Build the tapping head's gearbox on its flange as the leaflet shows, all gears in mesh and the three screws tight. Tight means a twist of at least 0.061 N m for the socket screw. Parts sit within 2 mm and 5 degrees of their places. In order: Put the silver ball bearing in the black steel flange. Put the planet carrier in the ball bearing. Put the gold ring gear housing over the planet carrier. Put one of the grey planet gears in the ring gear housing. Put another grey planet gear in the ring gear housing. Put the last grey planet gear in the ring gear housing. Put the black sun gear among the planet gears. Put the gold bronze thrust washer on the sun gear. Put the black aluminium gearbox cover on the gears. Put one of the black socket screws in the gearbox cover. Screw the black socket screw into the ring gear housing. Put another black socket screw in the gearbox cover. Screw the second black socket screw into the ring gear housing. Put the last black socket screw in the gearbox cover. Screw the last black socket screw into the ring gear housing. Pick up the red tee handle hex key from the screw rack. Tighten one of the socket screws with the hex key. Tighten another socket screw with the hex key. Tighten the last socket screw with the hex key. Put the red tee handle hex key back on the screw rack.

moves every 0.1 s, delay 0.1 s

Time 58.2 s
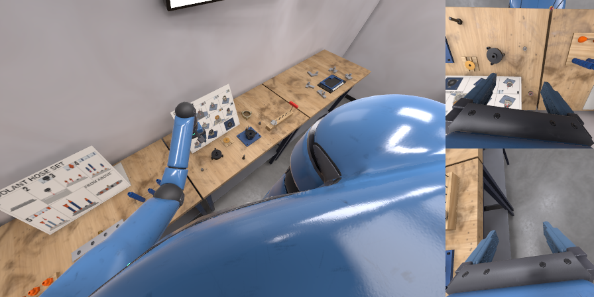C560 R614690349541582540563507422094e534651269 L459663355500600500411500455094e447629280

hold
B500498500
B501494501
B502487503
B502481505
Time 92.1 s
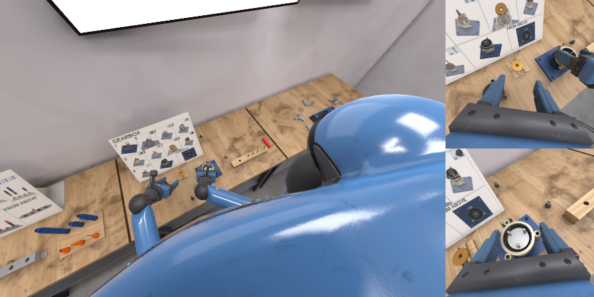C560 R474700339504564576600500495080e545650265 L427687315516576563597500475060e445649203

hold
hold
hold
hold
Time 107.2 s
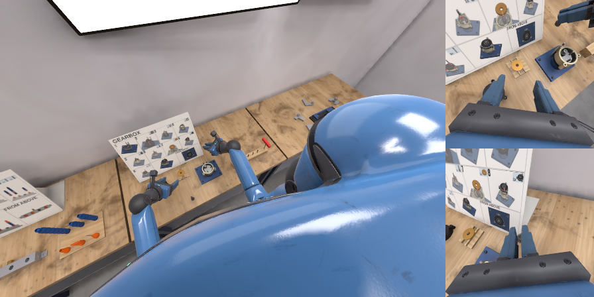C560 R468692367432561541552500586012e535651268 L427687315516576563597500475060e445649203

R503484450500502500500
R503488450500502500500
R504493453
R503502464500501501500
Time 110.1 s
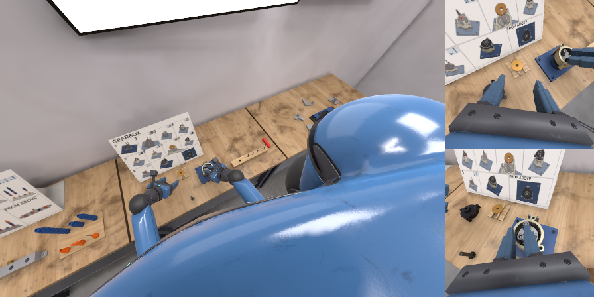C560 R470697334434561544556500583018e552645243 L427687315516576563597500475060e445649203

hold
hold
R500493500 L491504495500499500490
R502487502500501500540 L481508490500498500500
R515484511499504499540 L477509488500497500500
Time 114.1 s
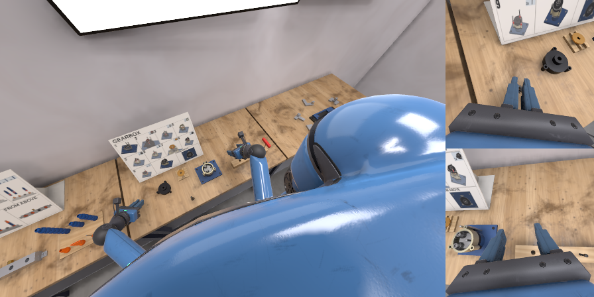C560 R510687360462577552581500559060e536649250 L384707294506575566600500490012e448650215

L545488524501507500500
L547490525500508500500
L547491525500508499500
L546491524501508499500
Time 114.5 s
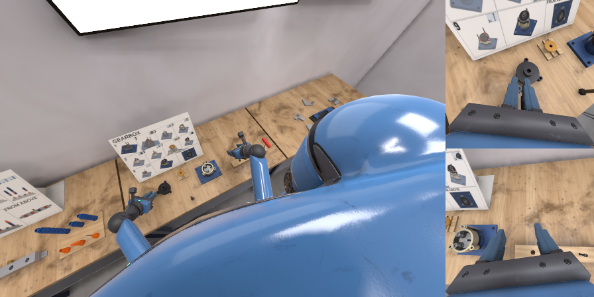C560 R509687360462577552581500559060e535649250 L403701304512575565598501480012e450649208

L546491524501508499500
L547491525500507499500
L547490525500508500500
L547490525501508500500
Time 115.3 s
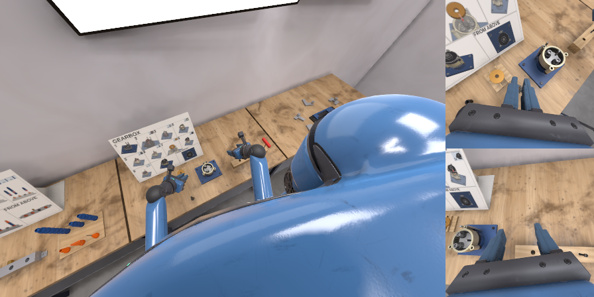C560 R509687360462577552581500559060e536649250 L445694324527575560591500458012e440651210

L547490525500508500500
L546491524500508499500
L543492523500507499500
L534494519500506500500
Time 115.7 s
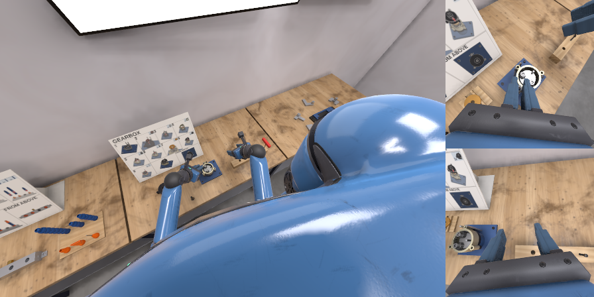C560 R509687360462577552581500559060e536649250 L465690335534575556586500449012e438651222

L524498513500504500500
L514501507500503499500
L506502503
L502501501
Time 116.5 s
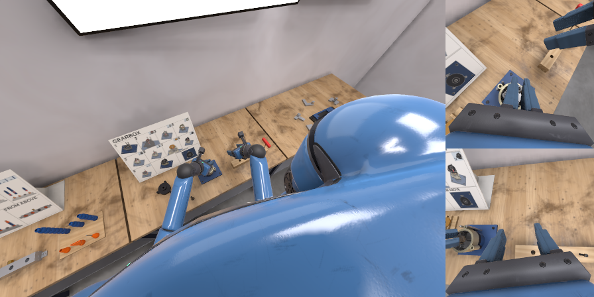C560 R509687360462577552581500559060e536649250 L478689341538575554582499443012e440651231

L500504500
L500508500
L500511500
L500512499
L500510500501500501500
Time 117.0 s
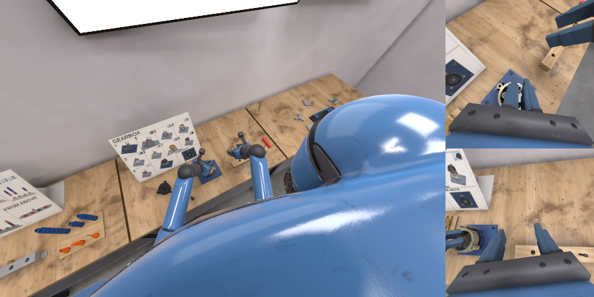C560 R509687360462577552581500559060e536649250 L478692341538575554582499443012e440651231

L500509500
L500507500500500500500
L500506500
hold
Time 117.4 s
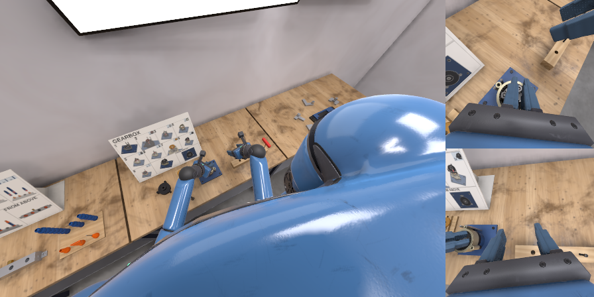C560 R509687360462577552581500559060e535649250 L478697341538575554582500443012e440651231

hold
hold
L500501499
L500500499500500500510
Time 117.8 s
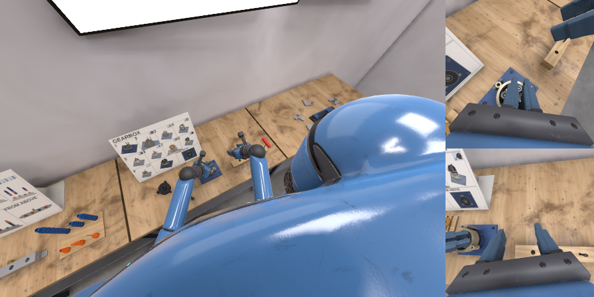C560 R509687360462577552581500559060e535649250 L478697341538575554582500443012e440651231

L500500500500500500507
hold
hold
hold
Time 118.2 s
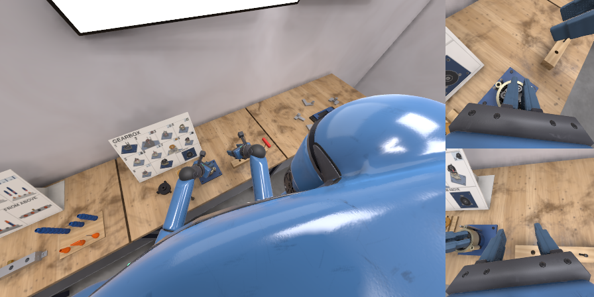C560 R509687360462577552581500559060e536649250 L478697341538575554582500443019e440651231

hold
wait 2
L500493499
L497487499
L485487499500498500500
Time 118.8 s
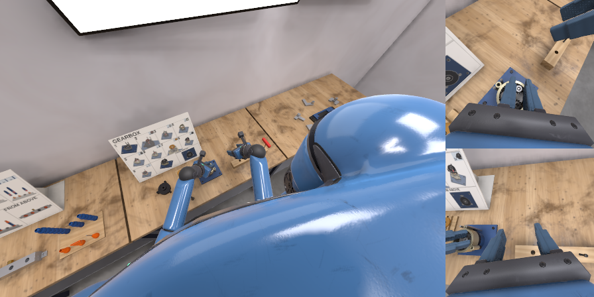C560 R509687360462577552581500559060e536649250 L478696341538575555582500443019e440651230

L471489498501496500500
L462494497501494499500
L459500498501494499500
L462504498501495499500
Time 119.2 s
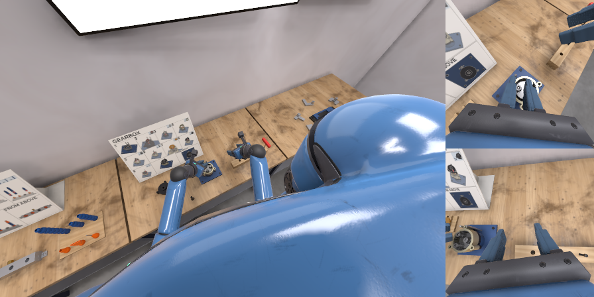C560 R509687360462577552581500559060e535649250 L467691340536574557585500447019e439651227

L468505498502495500500
L479506498
L489506499500498500500
L495503500
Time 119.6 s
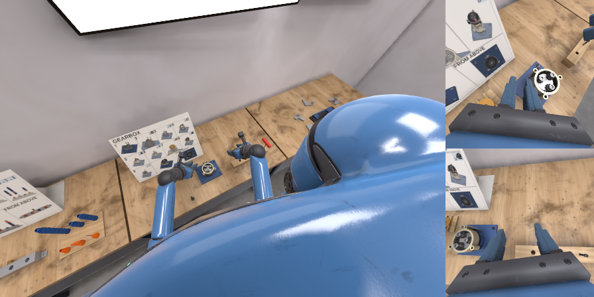C560 R510687360462577552581500559060e536649250 L453693340532572561588500453019e438651224

hold
hold
B499500500
B492498500
B478495501
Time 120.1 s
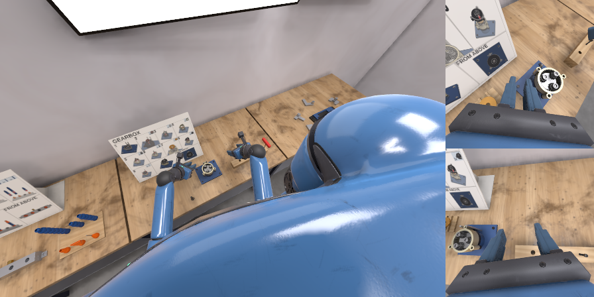C560 R510687360462577552581500559060e536649250 L452694340532573561589500454019e438651224

B463492502
B453490502
B448489502
B448490502
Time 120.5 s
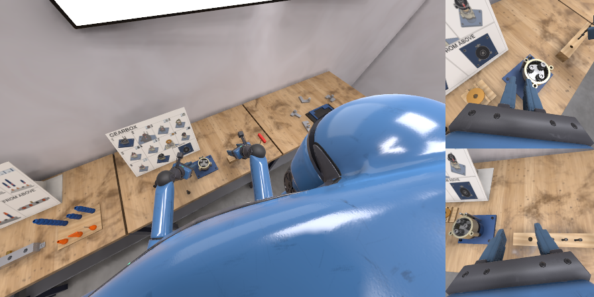C560 R510687359462577552581500559060e537649248 L452695339532573561589499454019e439651223

B454491502
B466493501
B481496501
hold
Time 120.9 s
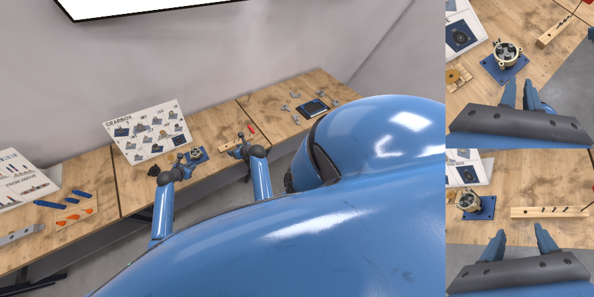C559 R509686361462576553581500559060e534649252 L451693341531572561589501454019e436651226

L497503504
hold
R500500500
hold
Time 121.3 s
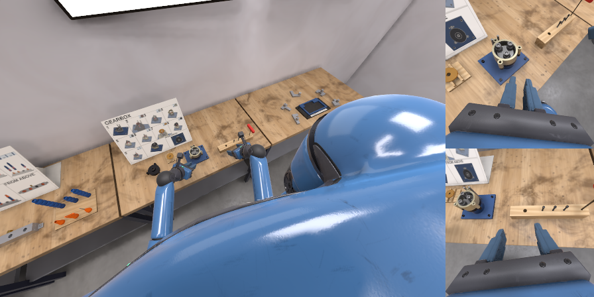C560 R510687359462577552581500559060e536649249 L452695339532573561589500454019e439651223

hold
hold
hold
hold
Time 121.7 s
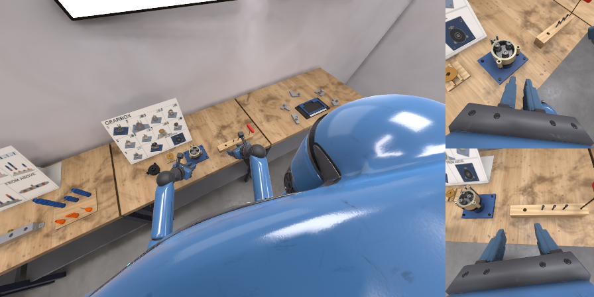C559 R509687360462576552581500559060e535649251 L451694340532573561589500454019e437651225

hold
L491501495500496500531
L481502490500493500500
L477503488501492500500
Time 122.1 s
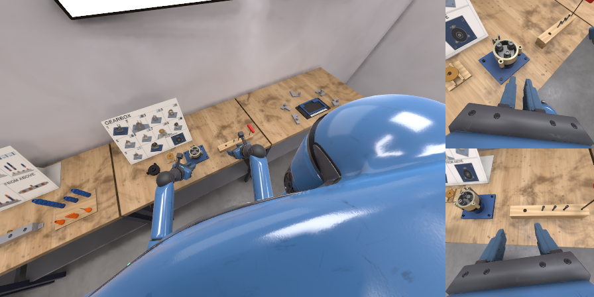C560 R510687360462577552581500559060e536649249 L451694339531573561589500454019e438651222

L475504487501490500500
L469506486500488500500
L465508484500487500500
L472507487501490500500
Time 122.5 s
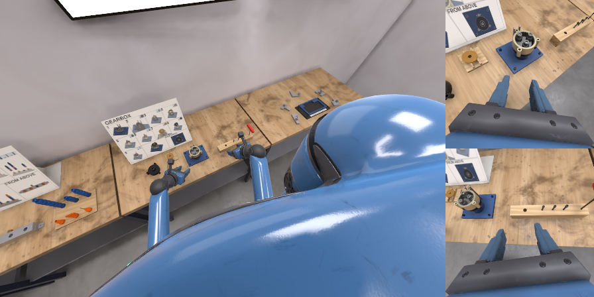C560 R509687360462576552581500559060e535649250 L438697334521572566595500470049e439651216

L482506492501493500500
L491505495500496500500
L496504497
L498502500
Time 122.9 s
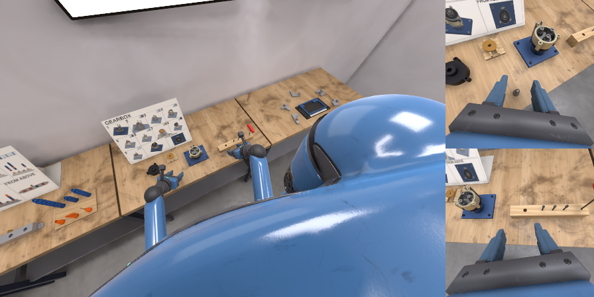C560 R510687360462577552581500559060e536649250 L429699330514572569598500481050e440651212

L499501501
hold
hold
hold
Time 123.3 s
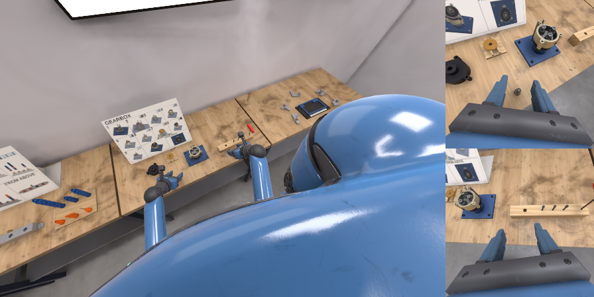C560 R510687360462577552581500559060e536649250 L428700329514572568598500481050e440651212

hold
hold
L501500499
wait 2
L500499500
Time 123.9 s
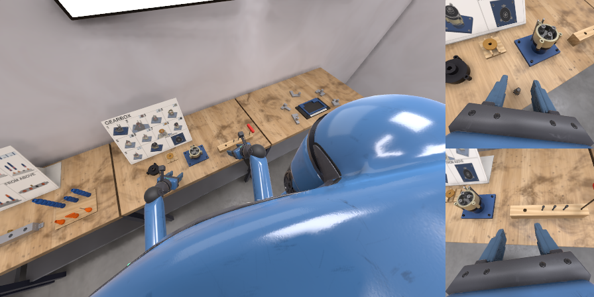C560 R510687360462577552581500559060e536649250 L429700329513572568598500481050e440651212

hold
L500501500500499500486
L500507500
L501514501
L501516501
L501514501
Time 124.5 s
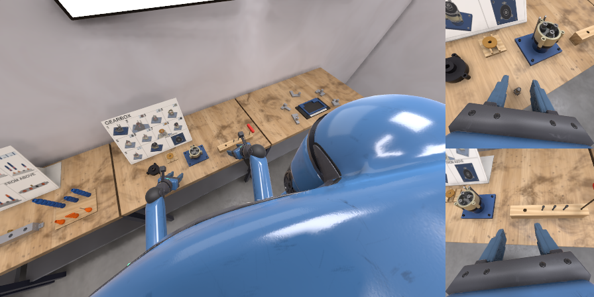C560 R510687360462577552581500559060e535649250 L429703330513572568598500482039e440651212

L500508500
hold
L500500499
L501500499500500501464
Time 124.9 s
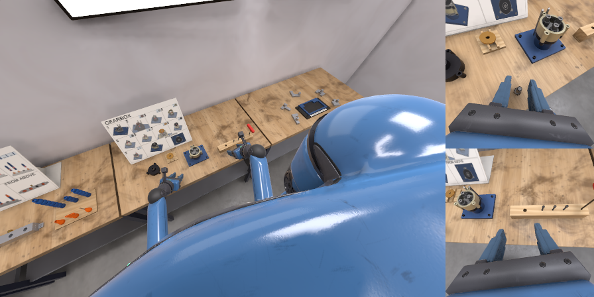C560 R510687360462577552581500559060e536649250 L429707330513572569598500482036e440651213

hold
hold
hold
hold
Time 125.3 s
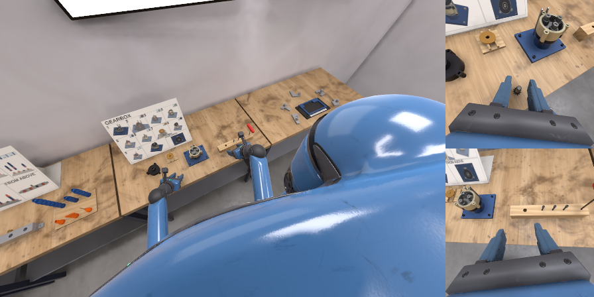C560 R510687360462577552581500559060e535649250 L429707330512572569598501482028e440651213

hold
hold
hold
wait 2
L499492500
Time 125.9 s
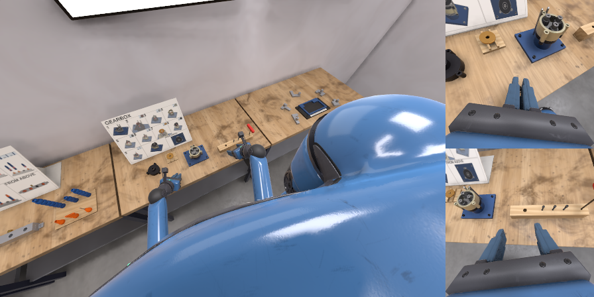C560 R510687360462577552581500559060e535649250 L429707330512572569598500482009e440651213

L501483502500501500500
L507476512500504500500
L514472525500507500500
L520473535500509500500
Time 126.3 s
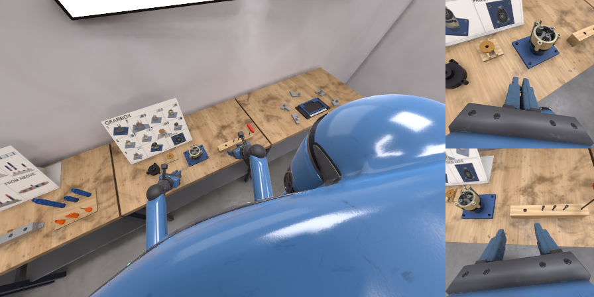C560 R510687360462577552581500559060e536649250 L430701332514572568598501479009e440651214

L522475540500510500500
L523476542500511500500
L524476542500511500500
L524477541500511499500
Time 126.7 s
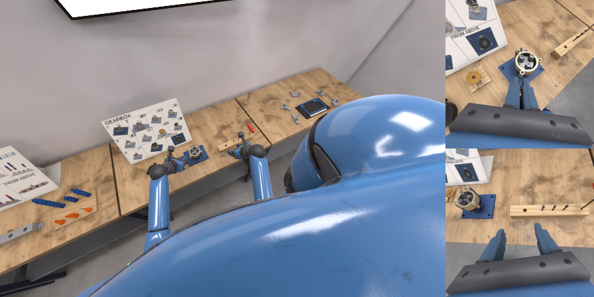C560 R510687360462577552581500559060e536649250 L441688351525572565593501463009e437651230

L523480538500511500500
L518488531500509500500
L513497522500506500500
L506503512501503500500
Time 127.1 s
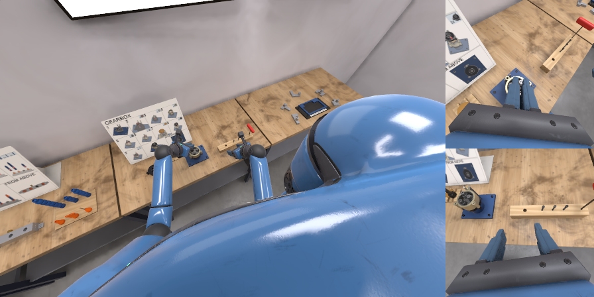C560 R509687360462577552581500559060e535649250 L451682366534572560587501450009e436646249

L502504504
L500503500
L500502499500500500500
hold
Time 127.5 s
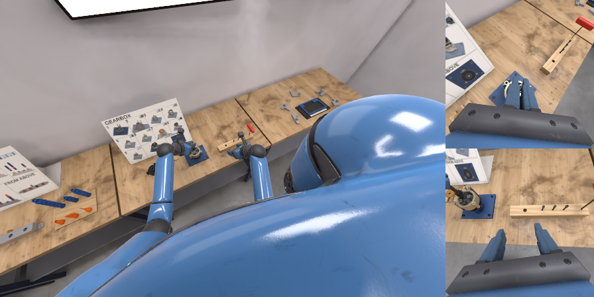C560 R510687360462577552581500559060e536649250 L452683368535572560586501448009e436645253

hold
hold
hold
hold
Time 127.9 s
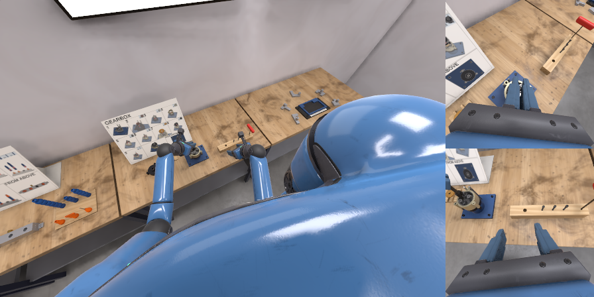C560 R510687360462577552581500559060e536649250 L452684368535572560586501448009e436645253

hold
L500503500
L500508500
L501511500
L500512500
L500511500
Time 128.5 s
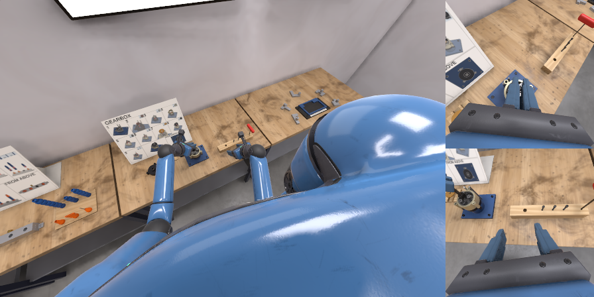C560 R510687360462577552581500559060e535649250 L452687368535572560586501448009e436645253

L500508500
L500507500
L500505500
L500503500
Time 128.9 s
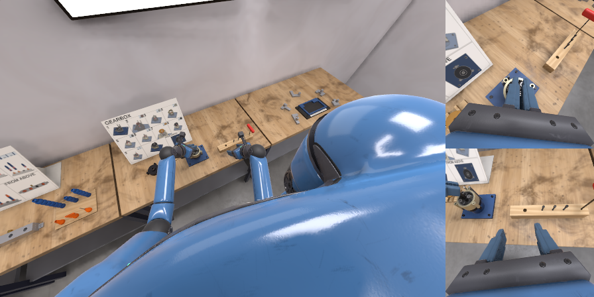C560 R510687360462577552581500559060e535649250 L452691368535572560586501448009e436645253

hold
hold
L500501499
L500500499499501500510
L500500500499501500506
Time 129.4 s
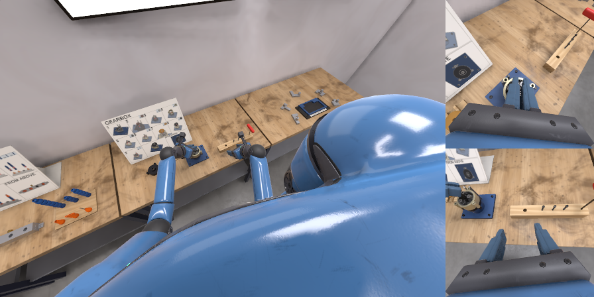C560 R510687360462577552581500559060e535649250 L452691368536571560586501448009e436645253

L500500500500500500500
hold
hold
hold
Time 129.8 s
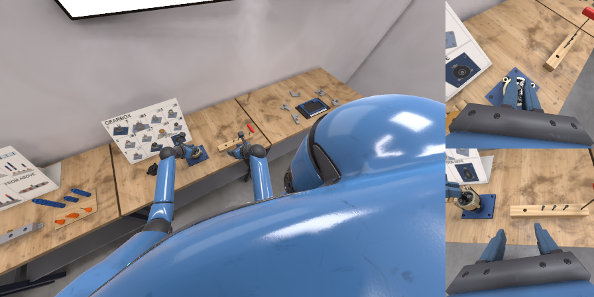C560 R510687360462577552581500559060e535649250 L452692368536572560585501448015e436645253

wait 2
L500490500
L497481500500499500540
L483485499501497500540
L467495499501495499540
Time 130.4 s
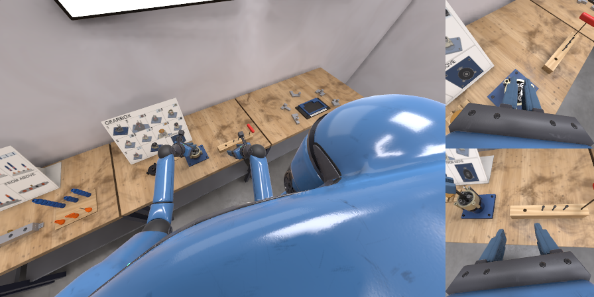C560 R510687360462577552581500559060e535649250 L451687368535572560586501449015e436645253

L457508499502493499540
L454519499502492499539
L454526498502492499500
L455526499502492499500
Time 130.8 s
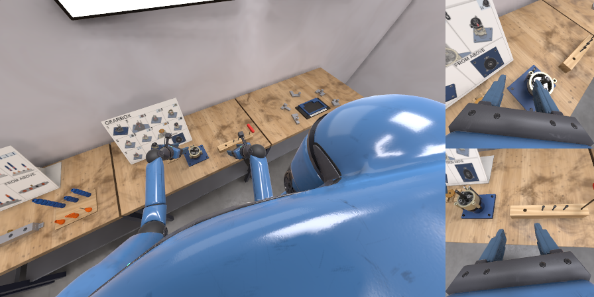C560 R510687360462577552581500559060e536649250 L432692368530569566591500458064e432646252

L457526499501492499500
L460524498501492500500
L469520499502494500500
L479516499501496500500
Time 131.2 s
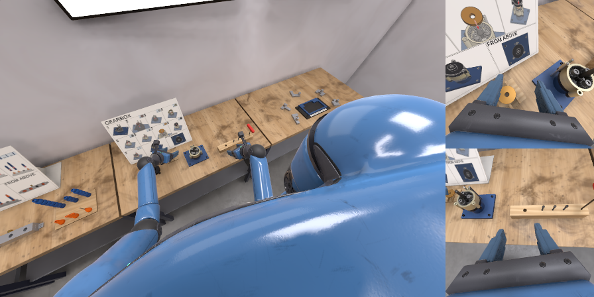C560 R510687360462577552581500559060e535649250 L414703368523567570595500469067e427644253

L489510499
L495505500500499500500
L499503500
hold
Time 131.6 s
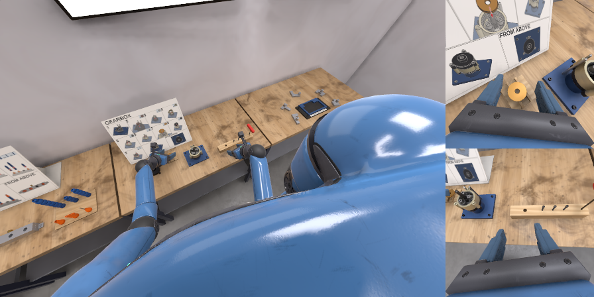C560 R510687360462577552581500559060e536649250 L409707368521567571596500472067e425643255

L500501499
hold
L500500500
hold
L500500500
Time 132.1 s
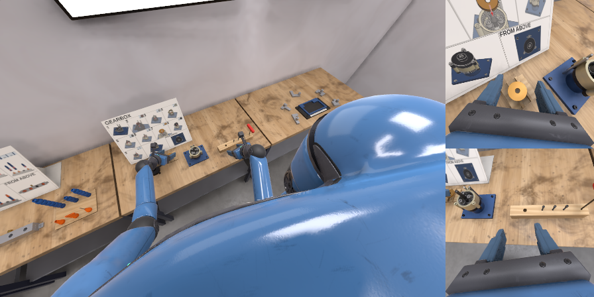C560 R510687360462577552581500559060e536649250 L409707368521567571596500472067e425643255

L500505499
L499509499
L499510499
L499508500
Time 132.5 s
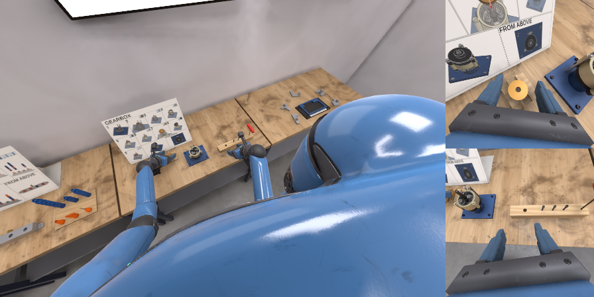C560 R510687360462577552581500559060e535649250 L409710368521567571596500472067e424643256

L499504500
L500501500
hold
L500500500500500500460
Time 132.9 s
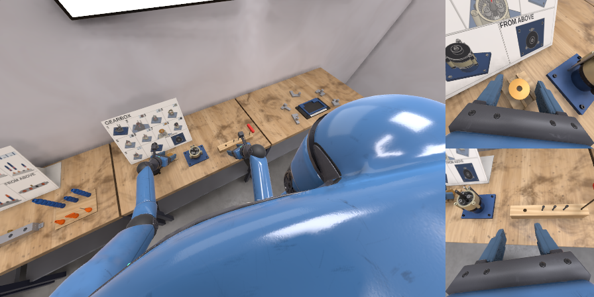C560 R510687360462577552581500559060e536649250 L409712368521567571596500472067e424642257

L500499500500500500460
L500499500500500500460
hold
L500500499500500500460
L500500499500500500460
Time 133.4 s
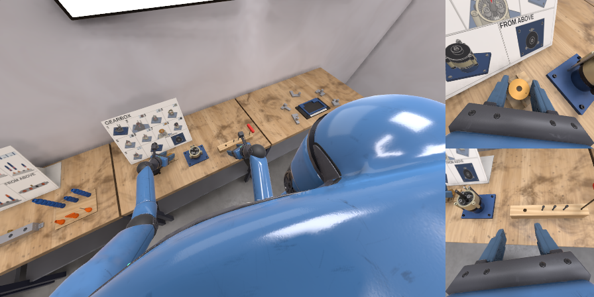C560 R510687360462577552581500559060e536649250 L409712368521567571596500472043e424642257

L500500500500500500490
L500500500500500500490
L500500500500500500490
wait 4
L500493500
L503484500
